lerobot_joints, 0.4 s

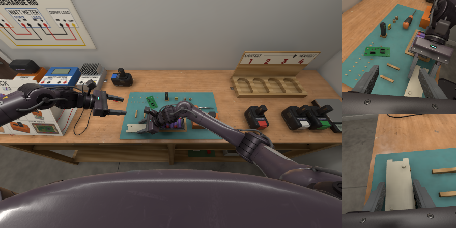R joints 36 16 -62 83 -49 -12 -150, 420 167 914, 0 79 -62, 100 0 0, 49. L joints 75 83 -94 110 -33 28 -128, 472 233 1041, 27 -74 -61, -94 -34 0, 73. Torso joints 832. Base. Head 0 58. Camera 124 3 1528, 53 0 -85, 0 -100 0
{"right_j1.pos": 35.5, "right_j2.pos": 15.6, "right_j3.pos": -61.9, "right_j4.pos": 83.5, "right_j5.pos": -48.6, "right_j6.pos": -11.7, "right_j7.pos": -149.8, "right_grip.pos": 45, "left_j1.pos": 74.6, "left_j2.pos": 83.4, "left_j3.pos": -93.8, "left_j4.pos": 109.6, "left_j5.pos": -33.2, "left_j6.pos": 27.6, "left_j7.pos": -127.6, "left_grip.pos": 66, "t1.pos": 831.8, "forward.pos": 0.0, "left.pos": 0.0, "turn_left.pos": 0.0, "pan.pos": -0.2, "tilt.pos": 58.0}

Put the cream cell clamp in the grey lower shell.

{"right_j1.pos": 36.3, "right_j2.pos": 16.0, "right_j3.pos": -61.3, "right_j4.pos": 85.5, "right_j5.pos": -50.0, "right_j6.pos": -12.4, "right_j7.pos": -147.7, "right_grip.pos": 40, "left_j1.pos": 74.6, "left_j2.pos": 83.4, "left_j3.pos": -93.8, "left_j4.pos": 109.6, "left_j5.pos": -33.2, "left_j6.pos": 27.6, "left_j7.pos": -127.6, "left_grip.pos": 66, "t1.pos": 831.9, "forward.pos": 0.1, "left.pos": -0.1, "turn_left.pos": 0.0, "pan.pos": -0.3, "tilt.pos": 57.9}
